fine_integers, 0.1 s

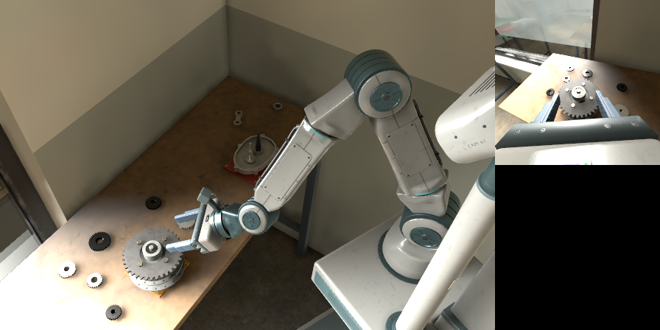R 353 484 192, 55 64 -54, 76 -65 1, 68. Camera -252 662 1150, 55 -34 -76, -52 -85 0
35299,48354,19249,-22261,-10300,-12289,6832

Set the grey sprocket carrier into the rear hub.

35179,48210,19197,-22265,-10302,-12289,6832
